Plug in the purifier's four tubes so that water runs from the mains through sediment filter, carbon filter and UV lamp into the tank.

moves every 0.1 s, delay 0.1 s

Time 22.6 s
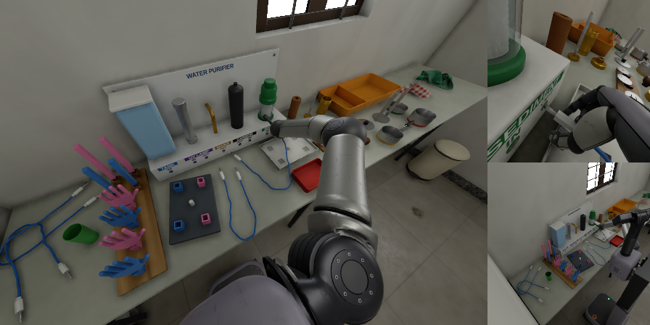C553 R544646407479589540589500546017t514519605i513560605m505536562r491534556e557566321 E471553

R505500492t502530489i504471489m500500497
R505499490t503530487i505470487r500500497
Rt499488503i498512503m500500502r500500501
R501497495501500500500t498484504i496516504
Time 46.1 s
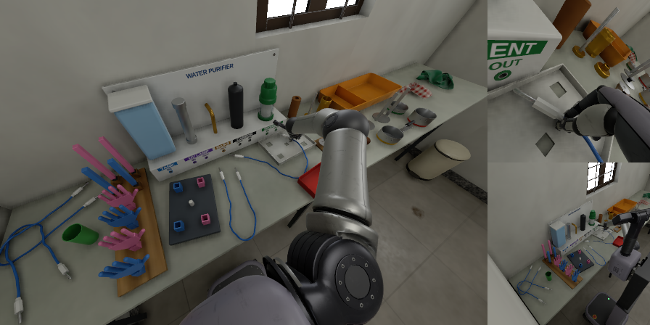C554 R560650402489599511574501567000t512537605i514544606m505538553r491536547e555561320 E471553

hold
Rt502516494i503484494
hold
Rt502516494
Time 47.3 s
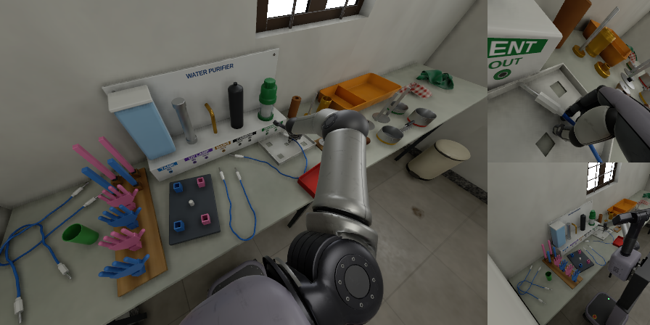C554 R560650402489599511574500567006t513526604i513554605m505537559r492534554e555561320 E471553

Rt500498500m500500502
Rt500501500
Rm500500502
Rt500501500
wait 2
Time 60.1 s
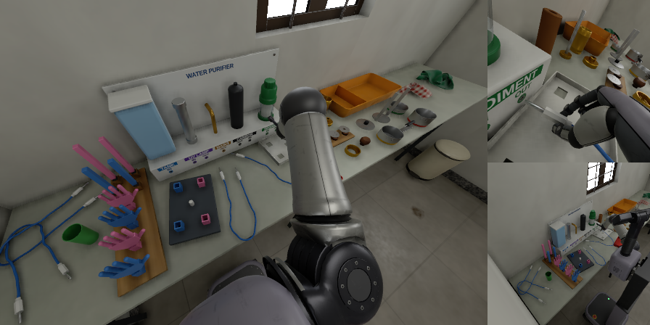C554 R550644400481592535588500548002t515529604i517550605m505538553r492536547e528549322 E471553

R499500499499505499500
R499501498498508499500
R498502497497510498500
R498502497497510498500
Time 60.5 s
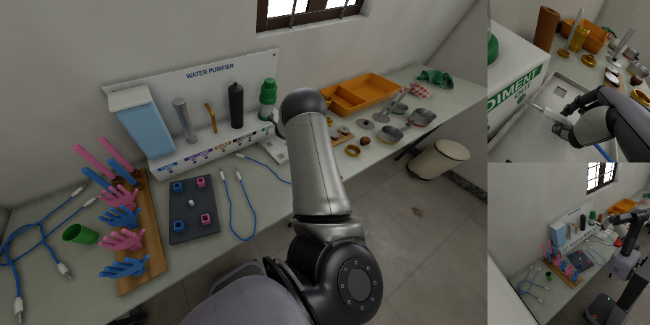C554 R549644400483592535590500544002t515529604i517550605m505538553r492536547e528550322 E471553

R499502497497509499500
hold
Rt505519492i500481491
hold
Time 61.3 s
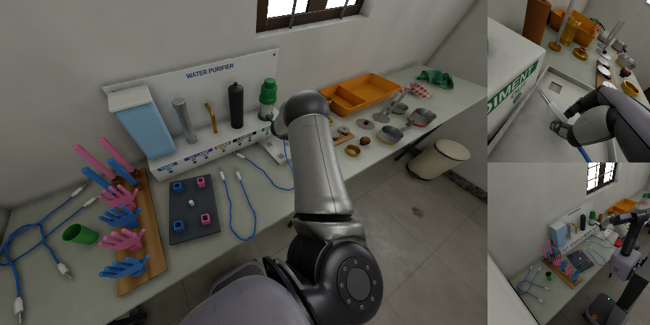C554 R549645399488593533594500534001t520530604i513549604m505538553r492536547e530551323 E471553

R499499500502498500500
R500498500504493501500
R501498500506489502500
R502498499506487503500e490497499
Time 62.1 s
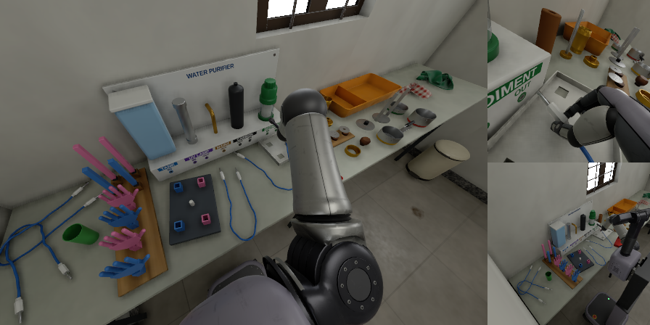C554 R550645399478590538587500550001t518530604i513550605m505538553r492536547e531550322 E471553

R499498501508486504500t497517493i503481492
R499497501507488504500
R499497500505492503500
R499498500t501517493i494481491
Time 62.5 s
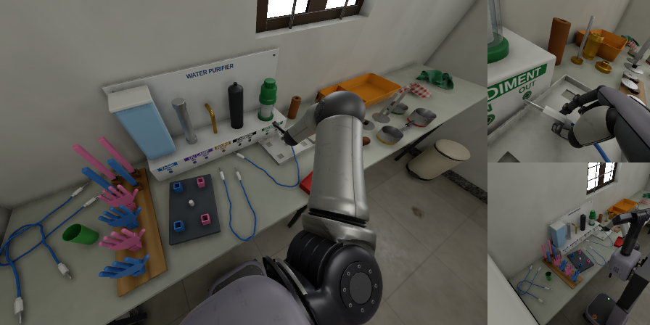C554 R549645400468585541578500562000t514530603i523549605m505538553r492536547e548551320 E471553

R498498502t507516493i494485492
R497499503501499500500t503509497i496494497
R497499504t504507498r500501500
R496499504t506506498i501495498
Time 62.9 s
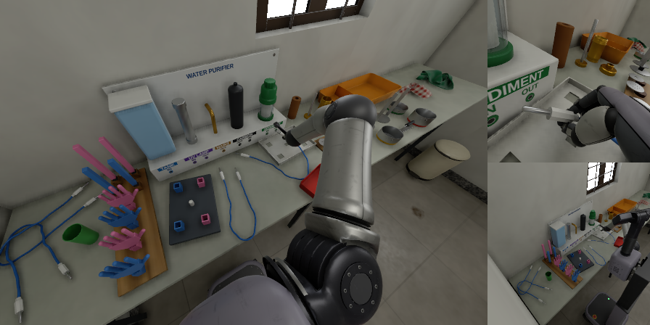C554 R549645401465584542576499565000t508540600i515538601m505538552r492536547e552552319 E471553

R497499505t506507498i501493497
R497499504t507508497
R498499502i502492496
Rt507509497
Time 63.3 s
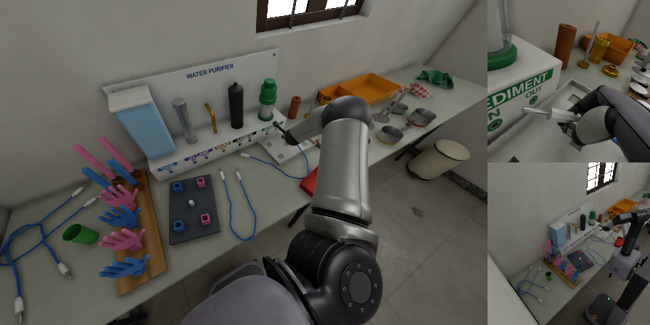C554 R548645403465584542576499565000t507540600i515539602m505538552r492537547e551553320 E471553

Ri502491496
hold
Rt507510496i502490495
Rt507511496
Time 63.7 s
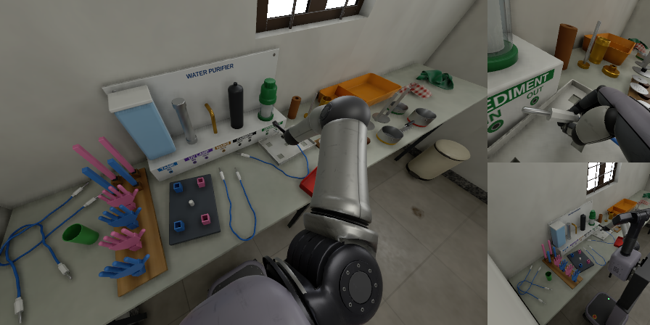C554 R548645403465584542576499565000t507540601i515539602m505538552r492537547e550553320 E471553

Ri502490495
Re505502499
R499498499e509503498
R497495497499501499500t507511495i502489494e505498498
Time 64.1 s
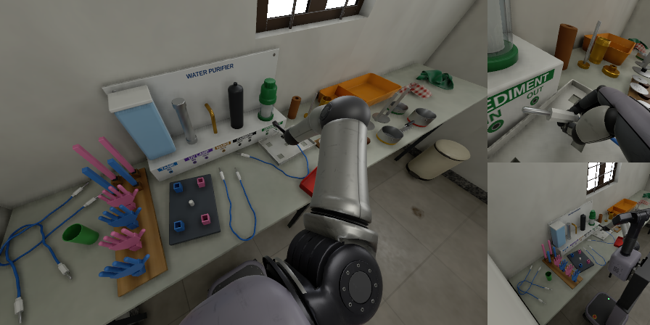C554 R548645403465584542576499565000t507540601i515539602m505538552r492537547e551553320 E471553

R494490493498502498500
R488482488496503497500
R483475482494505496500
R479469477493507495500
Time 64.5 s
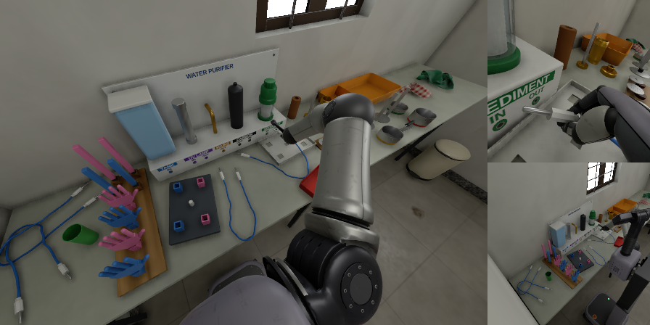C554 R546643401467585541577499564000t507541601i515538602m505538552r492537547e550550319 E471553

R477467474492509494500i502490495
R473471472492510494500
R469477470492511495500e440473484
R464487469492512495500
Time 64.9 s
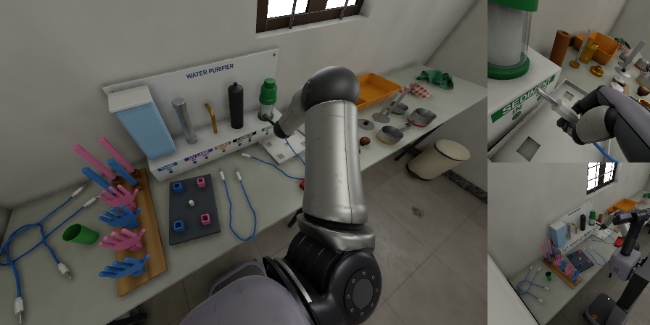C554 R539633393476590536582500557000t507541600i515537602m505538552r492537547e532536316 E471553

R461495468492513496500
R460503467492513496500
R460508467492512496500
R467516471492510496500
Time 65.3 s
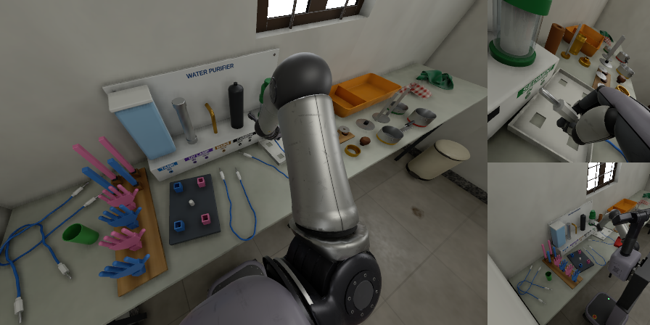C553 R527630383485594531589500545000t507541600i515537602m505538552r492537547e519531312 E471553

R476525476493508497500
R486533484494505498500
R494537489495502498500
R498535494496501499500
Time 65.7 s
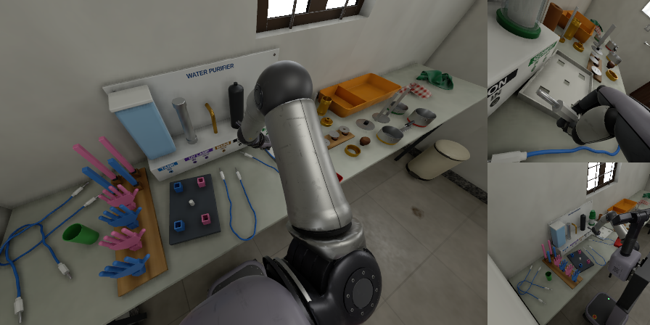C553 R519637375492597524593499536000t507541600i515537602m505538552r492537547e514535313 E471553

R500530495497500499500
R501523497
R501517498e493515505
R500510498
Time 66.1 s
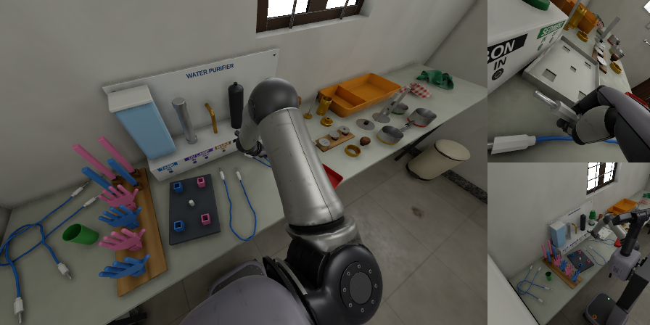C554 R518648373493598520594499535000t507541600i515537602m505538552r492537547e512543317 E471553

hold
hold
R500499499
hold
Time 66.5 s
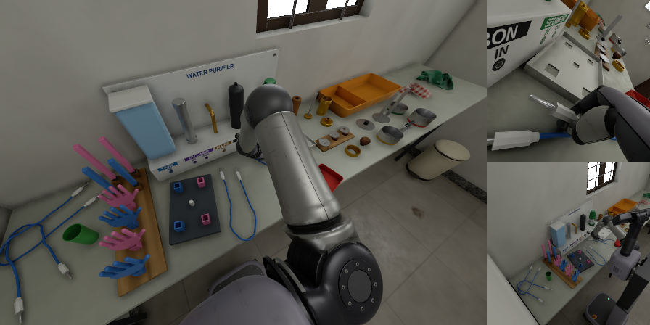C554 R518651373493598520594500535000t507541600i515537602m505538552r492537547e510545317 E471553

hold
hold
R503499501
R507498503
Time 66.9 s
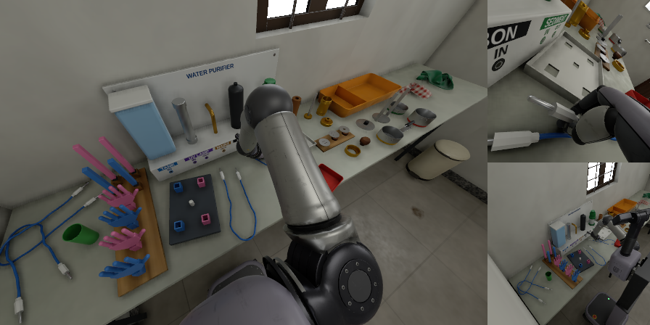C554 R519651373493598520594500535000t507541600i515537602m505538552r492537547e510545317 E471553

R511498503
R511499502
R508499501
hold
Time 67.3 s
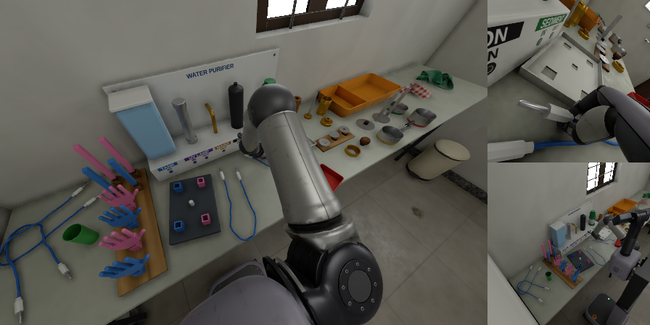C554 R521651374493598520594500535000t507541600i515537602m505538552r492537547e512545318 E471553

R501499499
hold
hold
Rt507508497i501493496m500500501r500499501
Rt506497501i499504501m500499504r500498504
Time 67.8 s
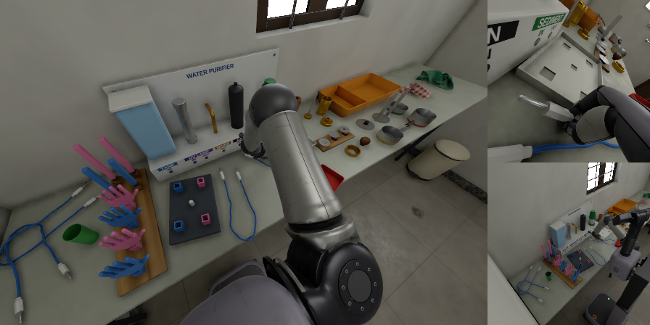C554 R523651375493598520594500535000t507541600i515537602m505538552r492537547e512546318 E471553

Rt505484503i497516503m500499508r500498506
Rt504480504i497521504r500500506
Rm500500505r500500505
Ri499509501r500499503
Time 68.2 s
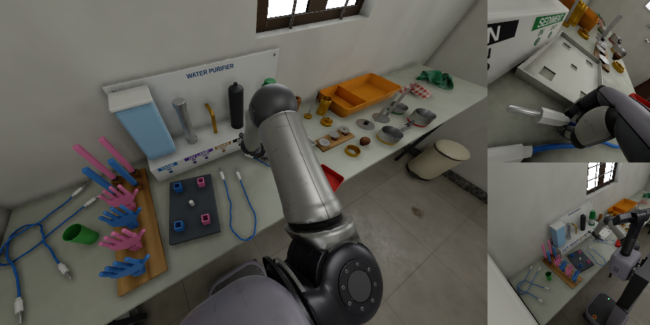C554 R523651375493598520594500535000t510530603i514549604m505537559r492535552e512546318 E471553

Rt501494501i499504500m500500502r500499502
Rt501495501
hold
Rt501495500
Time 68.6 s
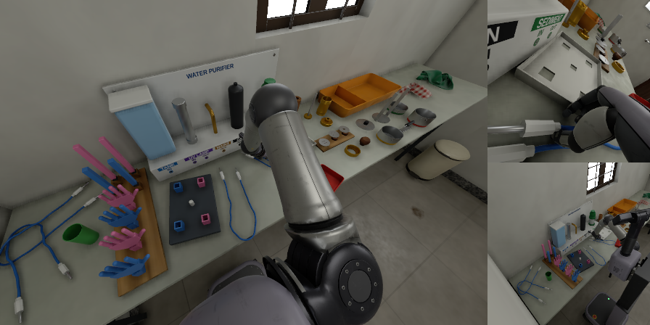C553 R523651375493598520594500535013t513522604i513558605m505537562r492534555e512545318 E471553

hold
Ri500499500
hold
Rt500506499i501494499
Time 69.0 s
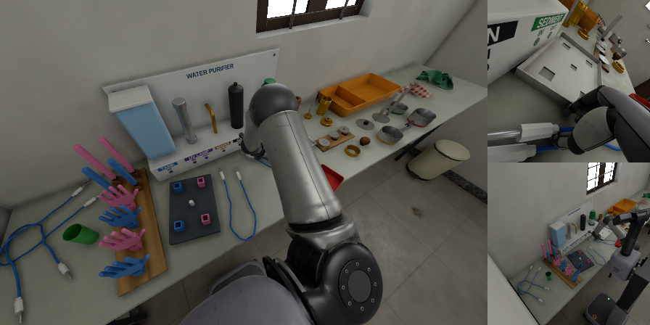C553 R523651375493598520594500535016t513519604i513558605m505537562r492534555e512545318 E471553

Rt501515497i502486496m500500497r500500498
Rt501522494i503480493
Rt499498501i499505501m500500501r500500501
Rt498489503m500500502
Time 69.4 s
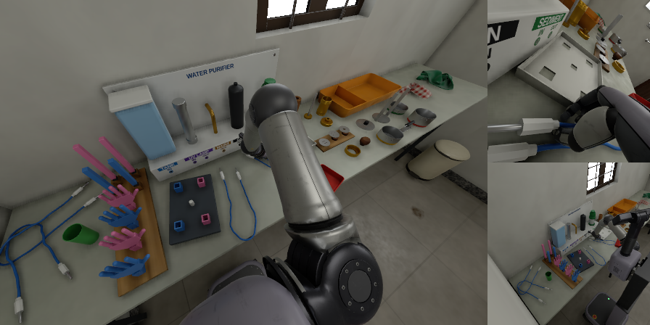C554 R522651374493598520594500535000t514530602i515546602m505537560r492534554e512546318 E471553

R500496499t498484504
R499491499t499491501
R499486499
R499480499t501501500
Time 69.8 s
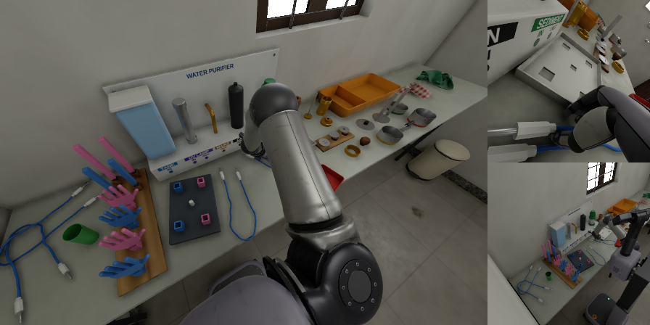C553 R522651375493598520594500535015t512519605i513557605m505537562r492534556e512545318 E471553

R501480498501497501500
R502482497504492502500
R503487496507487504500t500502500
R503491495508484505500
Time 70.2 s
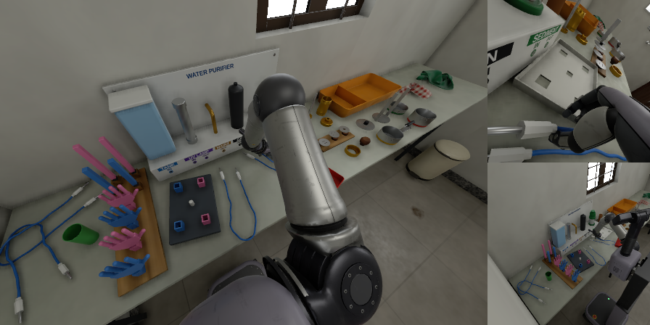C554 R523645375491597521592500538015t513519605i513557605m505537562r492534556e514540316 E471553

R504494493508482505500
R505497492508482506500
R505498492508482506500
R503498494508482507500
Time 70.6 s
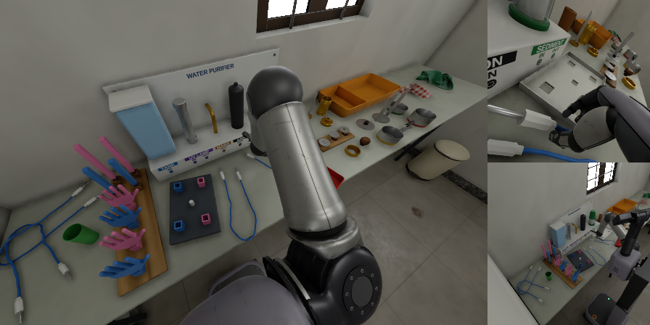C553 R524642373482594527583500555014t513520605i513557605m505537562r492534556e512536313 E471553

R501497496508483506500
R500497497506487504500
R499498497504491503500
hold
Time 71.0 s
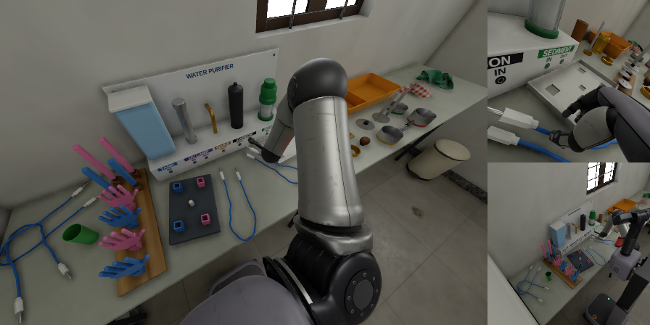C554 R525642372470590531572500570014t513521605i513557605m505537562r492534556e529534315 E471553

R499499499
hold
hold
R497499499501498500500
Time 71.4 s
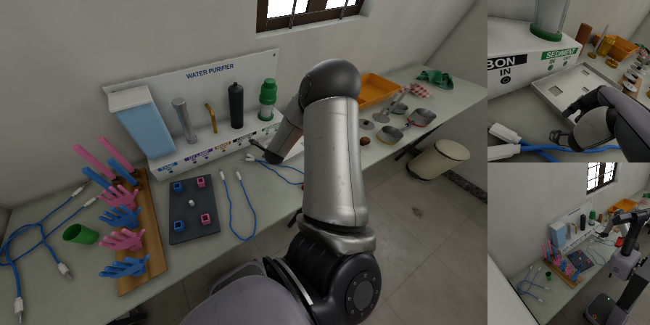C553 R525642372467589531569500573014t513521605i513557605m505537562r492534556e533534315 E471553

R493500499501494499500
R487500499500488499500
R481501499500483499500
R476501499499479499500
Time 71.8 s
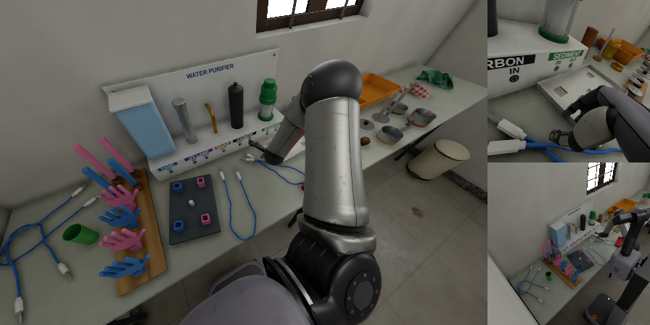C553 R522642371466590528562499578014t513521605i513557605m505537562r492534556e534535315 E471553

R474502498500477499500
R473502498500476499500
R473502498500476499500
R473502498499476499500
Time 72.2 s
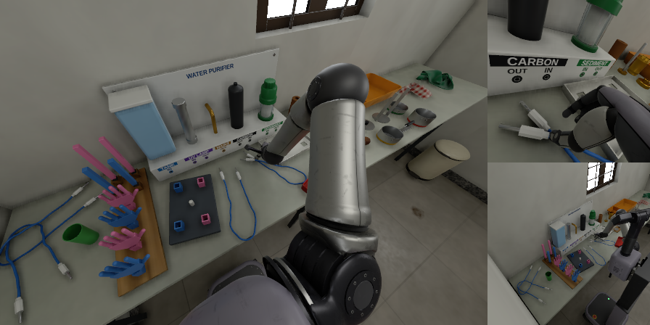C553 R513643371461590518540499592014t513521605i513557605m505537562r492534556e537536316 E471553

R473503498499477499500
R475506499500480499500
R479510499500484500500
R483515500500490500500
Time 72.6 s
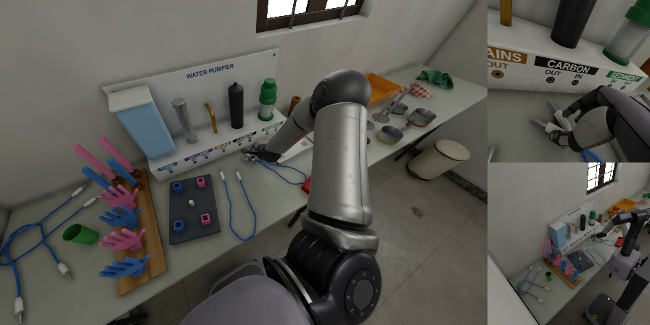C553 R505645370459591507516499599014t513521605i513557605m505537562r492534556e541539317 E471553

R488518500
R494517499
R500513499
R506507498
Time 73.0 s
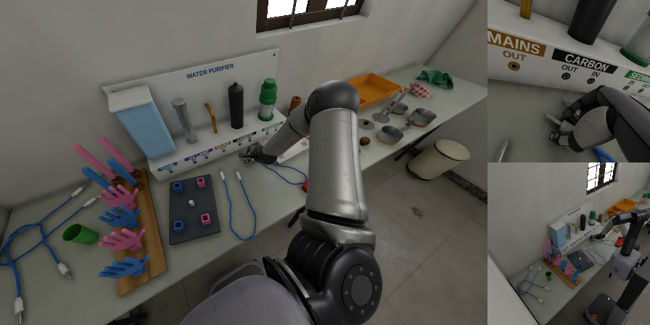C554 R501650370458591504509500600014t513521605i513557605m505537562r492534556e541545320 E471553

R511502498
R514501498
R515501499
R514501499t497499499
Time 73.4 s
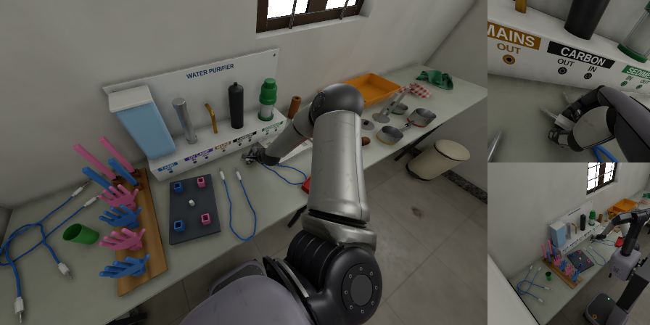C553 R504651370458591504509499600013t515521605i513557605m505537562r492534556e543546320 E471553

R512501498
R508501498t496499499
hold
Ri499501500
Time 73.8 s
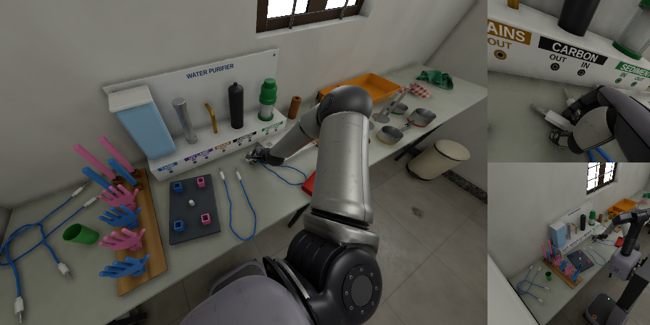C553 R508651370458591505509499600014t513521604i513557605m505537562r492534556e547547319 E471553

hold
hold
Rt497499501
hold
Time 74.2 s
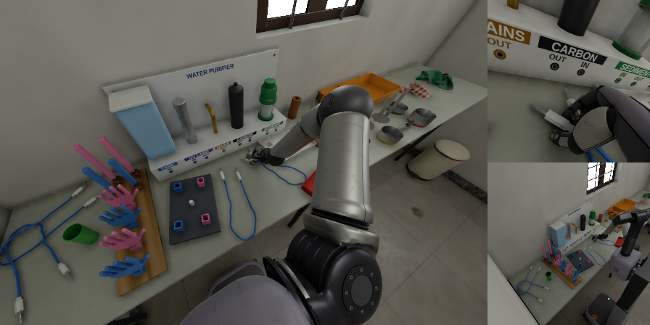C553 R508651370458591505509499600014t513521604i513557605m505537562r492534556e548547319 E471553

Ri500502500
R501501499
hold
Rt497500500
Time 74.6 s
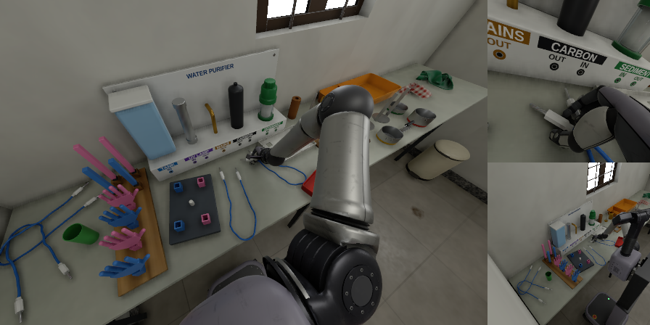C553 R508651370458591504509499600014t513521605i513559605m505537562r492534556e548547319 E471553

R501501499500499499500t499505500i500496500
R501500499500497498500
R501500499500496498500t499505500i500496500
Rt498506499i500496500
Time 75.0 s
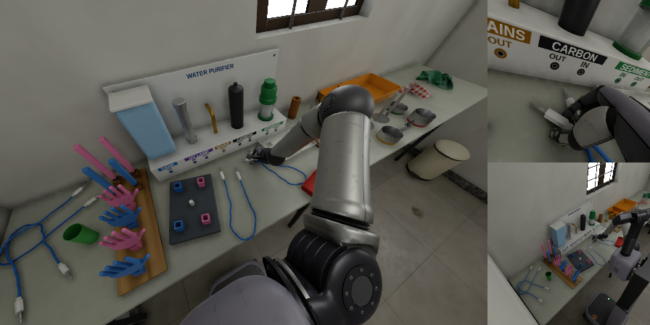C553 R508651370459591503507500600010t514524605i513556605m505537562r492534556e548547319 E471553

R500496500t498506499i500496500
R501490500i500496500
R501480499t499504500i500495500
R502471499t501504498i501494498r500500499
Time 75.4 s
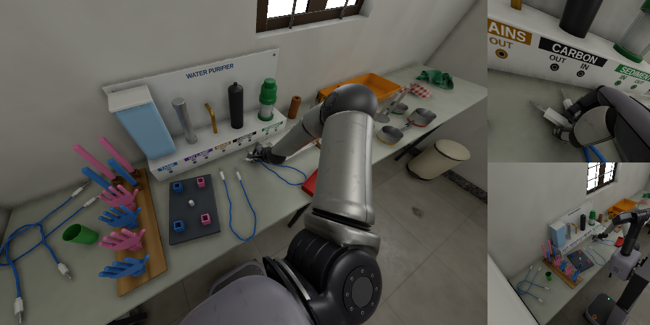C554 R509650370459591503505500600004t512528604i513553606m505537562r492534556e548546318 E471553

R504464499500501500500t501512496i502487495m500500498r500500497
R506462500500502499500t503520492i504481492m500500497
R513465504500507499500t502520492
R522473509500514500500t502520492i502482492m500500497r500500498
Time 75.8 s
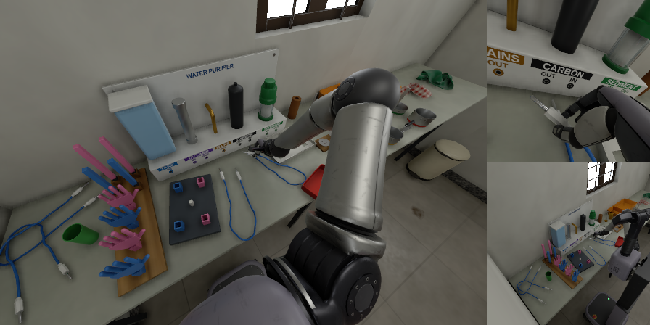C553 R510639370460591503507499600002t513529604i516551605m506537560r492534553e549537314 E471553

R532481516500523500500i499481491m500500497r500500498
R540487520500529500500t505518493r500500498
R544491524500534500500i504481492m500500497r500500498
R546494525500535499500
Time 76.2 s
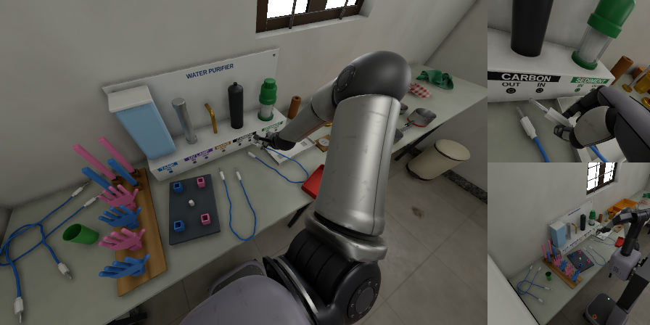C553 R521632376462591513532500595002t512529604i513551605m506537557r492534551e545530311 E471553

R547496526500536499500t504519492m500500498r500500498
R547497526500536499500m500500498r500500498
R544499526501535499500
R540501525501533499500
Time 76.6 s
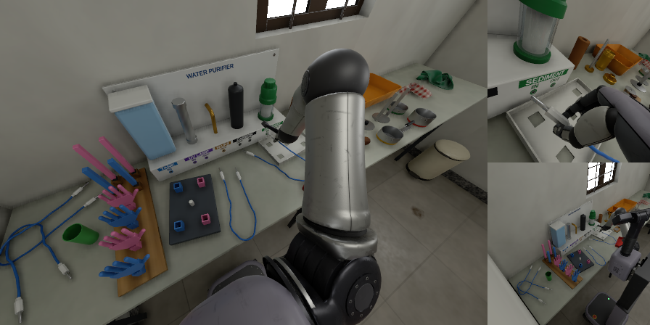C553 R538631385470592527568500573001t513530604i513551605m506537554r492534549e532530312 E471553

R531506524501527500500m500501499r500501499
R522513522501519500500
R512520520501511500500
R507525518
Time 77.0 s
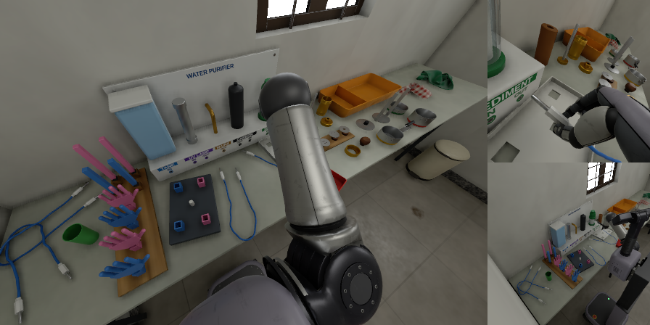C554 R549634394480591535586500550002t513530604i513551605m506538553r492535548e517540317 E471553

R503524515r500501499
R501521511
R500514507
hold
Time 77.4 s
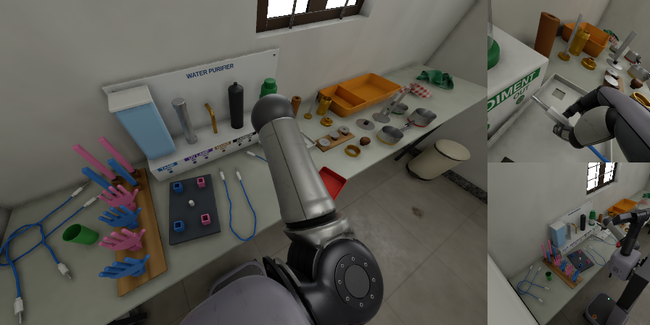C554 R550642399481591536588500548002t513530604i513551605m506538553r492536547e513552321 E471553

hold
hold
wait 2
R500499500498501499500
R499499500496501498500
